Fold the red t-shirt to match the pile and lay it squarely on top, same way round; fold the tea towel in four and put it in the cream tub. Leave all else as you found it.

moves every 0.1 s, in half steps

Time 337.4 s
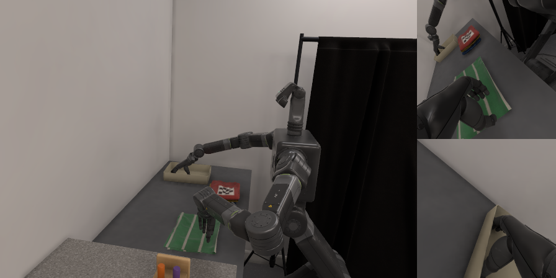C515 R466685687500600500401500517096t515488623i521607623m504606625r487607622l472604602e565614682 L511674515499599490487489401046t515484625i521422626m504422625r488422622l473420609e547615432

R494498489t500499500i500499500
R497498494i500499501
Rt501500500
R502498498
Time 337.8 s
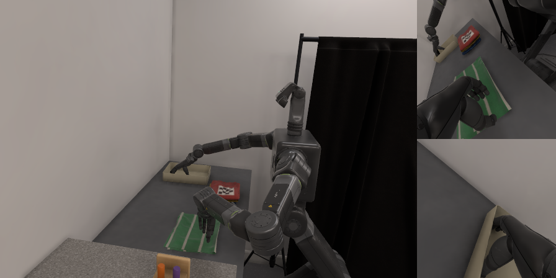C515 R465685686500600500401500517096t515487623i521607624m504606625r487607622l472604602e564614681 L511674515499599490487489401046t515484625i521422626m504422625r488422622l473420609e547615432

hold
hold
Ri501499500
hold
hold
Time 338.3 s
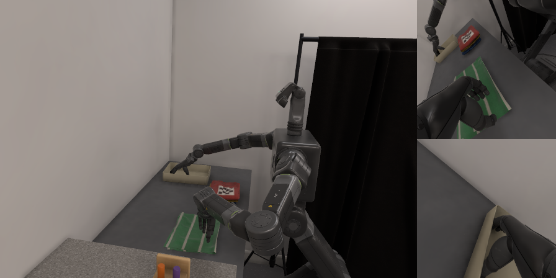C515 R465686686500600500401500517096t515488623i521605624m504606625r487607622l472604602e564615681 L511674515499599490487489401046t515484625i521422626m504422625r488422622l473420609e547615432

R502498500t500501500
hold
Rt500499500
Rt500499500i499499500
Ri499498500
Ri499498501
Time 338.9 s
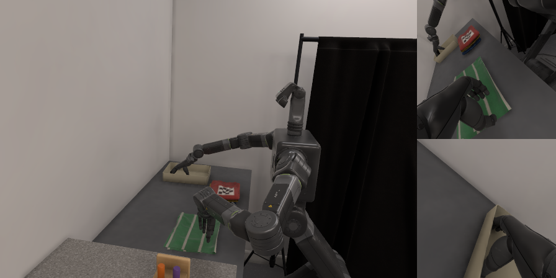C515 R465686686500600500401500517096t515488623i521603624m504606625r487607622l472604602e564615681 L511674515499599490487489401046t515484625i521422626m504422625r488422622l473420609e547615432

Ri500501500
Ri500502500
hold
hold
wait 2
